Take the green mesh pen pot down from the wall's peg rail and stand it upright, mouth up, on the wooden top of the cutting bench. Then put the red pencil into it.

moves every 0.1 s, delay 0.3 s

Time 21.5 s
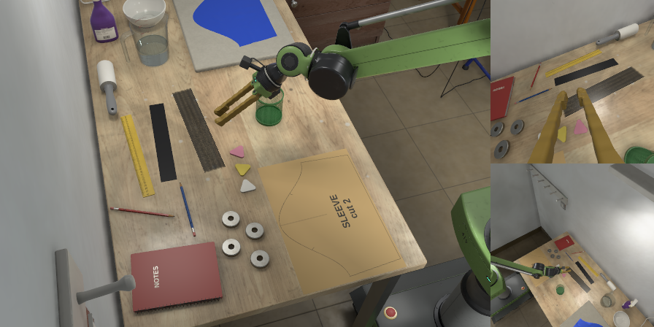C553 R483758482429570493493504600020e647647435

R463505465500504494500
R463505465500505494500
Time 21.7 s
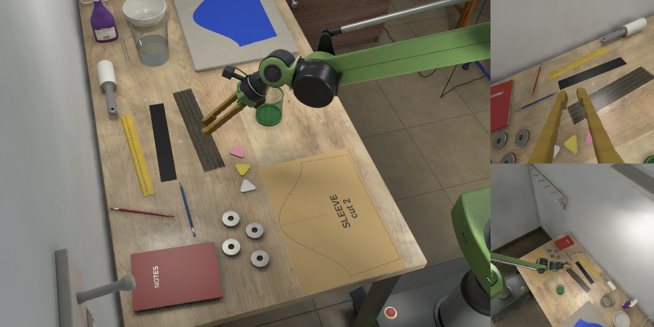C553 R475759474433574496497504600020e641648433

R462504464500505493500
R462504464500505493500
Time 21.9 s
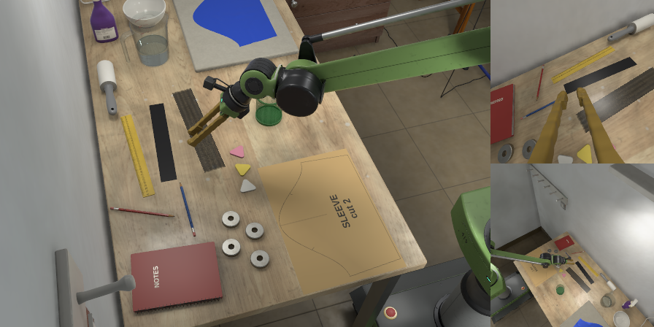C553 R466760466437577498501503600020e636651431

R462504465500505493500
R463505466500504493500
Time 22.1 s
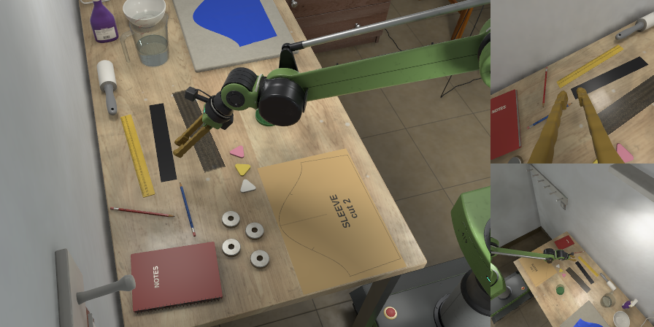C553 R458762458441580501505503600020e629654429

R462510467500504494500
R462516469501504495500
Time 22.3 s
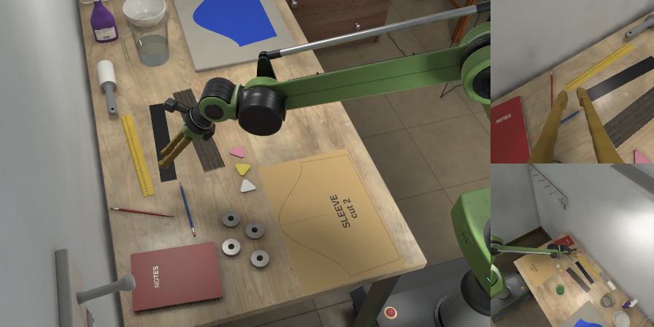C553 R449763451446584503509502600020e621658426

R465521477501503496500
R470526485500502497500
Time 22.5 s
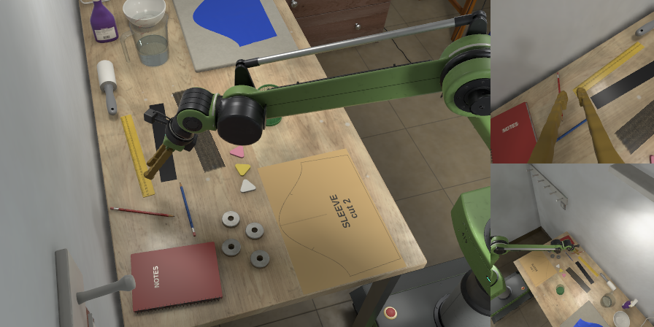C553 R440764443451587505512502599020e613664424

R477527493
R485523497
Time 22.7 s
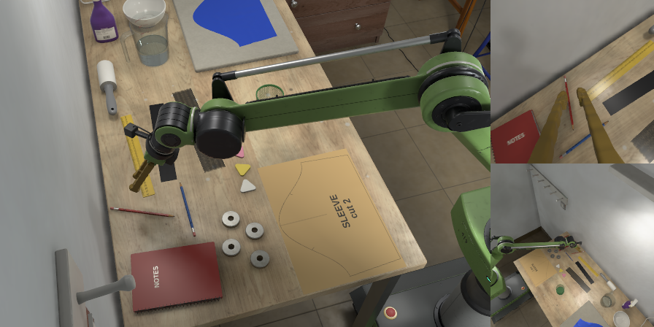C553 R432769437455589507515500599020e604672421

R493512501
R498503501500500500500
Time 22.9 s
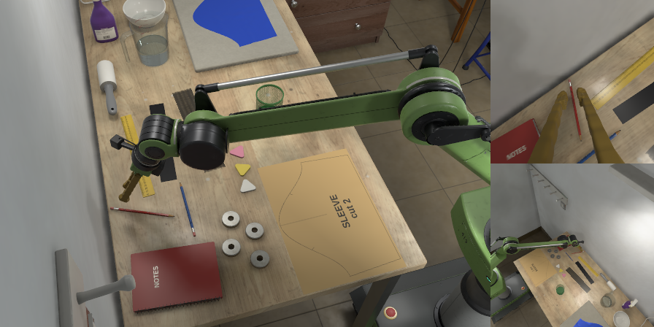C553 R426775434457590508517500599020e597680420

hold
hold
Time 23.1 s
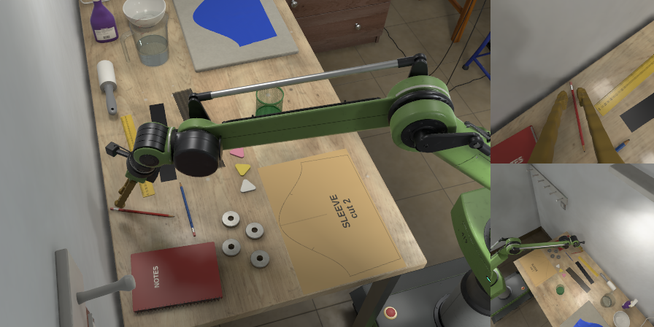C553 R423780434457590507517500599020e593685420

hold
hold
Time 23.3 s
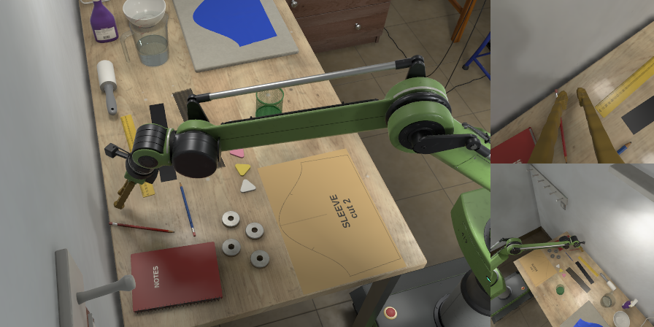C553 R423780434457590508517500599020e592686420

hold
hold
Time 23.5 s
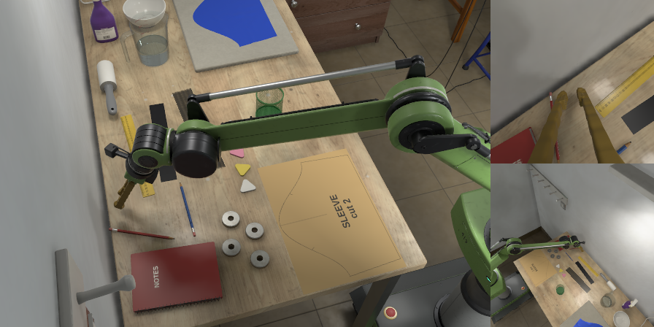C553 R423780434457590508517500599020e592686420

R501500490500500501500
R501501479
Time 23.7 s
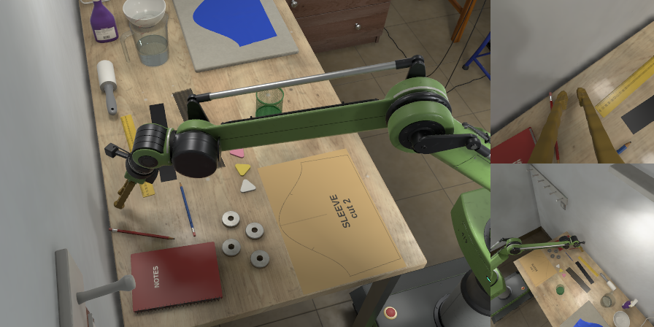C553 R423780434457590508517500599020e592686420

R502501472500501502500
R502501472
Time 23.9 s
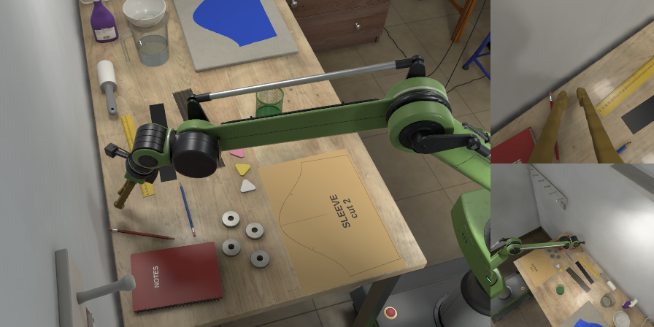C553 R423780434457590508517500599020e592686420

R502500475500500501500
R501501480500500501500
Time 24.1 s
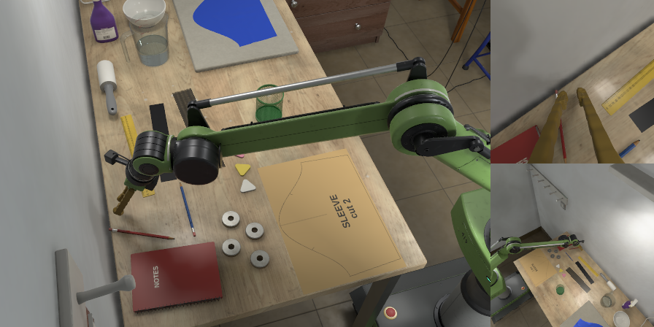C553 R423781428456589508517500599020e592685418

R501500489500500501500
hold
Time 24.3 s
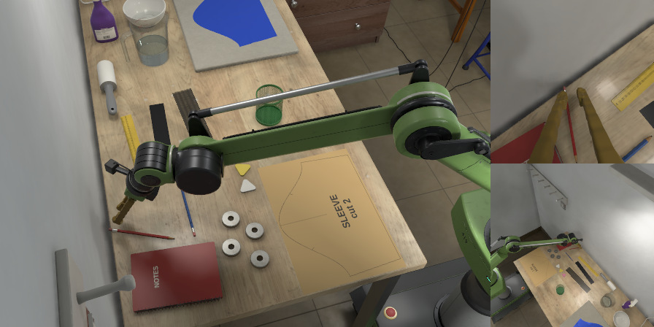C553 R423781422455589508517500598020e593684415

hold
R501498500
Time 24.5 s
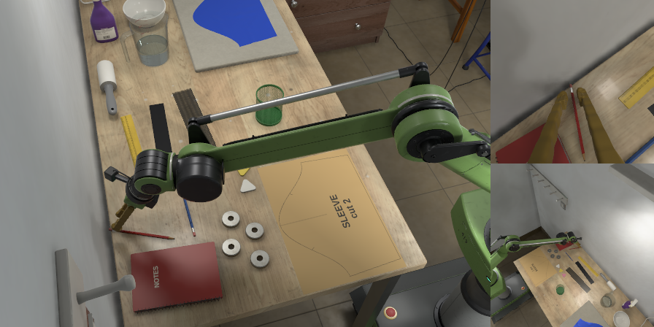C553 R423782418454588508518500598020e593684413

hold
hold
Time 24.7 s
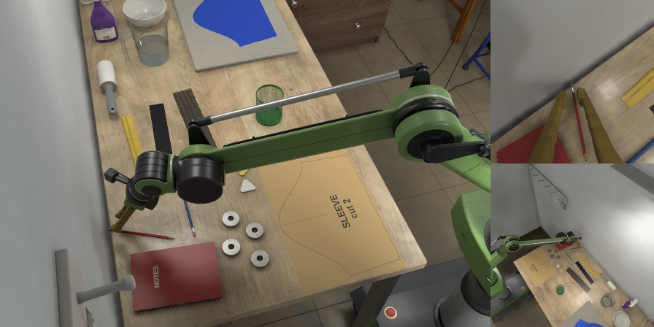C553 R423782418454588508517500598020e593684412

R495507502500500500496
R489515503
R488519503
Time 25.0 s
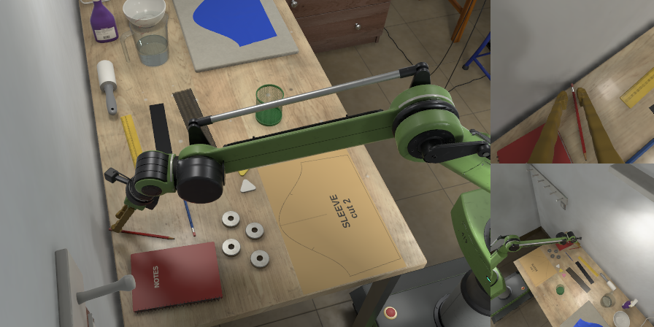C553 R423782418454588508517500598020e593684413

R491516503
R495512502
